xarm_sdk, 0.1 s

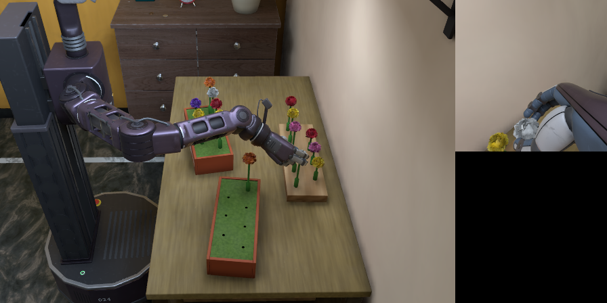R 679 -349 159, 70 31 -65, 42 -91 1, 30, tips 13 18 104, 20 59 105, 5 61 105, -9 34 52, -18 33 47. Base. Camera 402 -1257 965, 6 76 -65, 100 -8 0
arm.set_servo_cartesian([679.0, -349.3, 159.0, 179.3, -49.7, 25.1])
arm.set_gripper_position(312)
arm.move_thumb(13.2, 18.0, 103.9)
arm.move_index(19.7, 59.0, 104.9)
arm.move_middle(5.1, 61.5, 105.3)
arm.move_ring(-8.6, 34.0, 52.4)
arm.move_little(-18.1, 33.0, 47.4)
base.move(0.0, 0.0, 0.0)

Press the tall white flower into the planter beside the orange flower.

arm.set_servo_cartesian([679.1, -348.2, 176.1, 179.3, -49.7, 25.1])
arm.set_gripper_position(153)
arm.move_thumb(13.2, 20.4, 103.5)
arm.move_index(19.6, 57.2, 104.8)
arm.move_middle(5.1, 58.5, 104.3)
arm.move_ring(-8.6, 35.1, 50.8)
arm.move_little(-18.1, 33.9, 46.7)
base.move(-0.1, -0.2, 0.0)
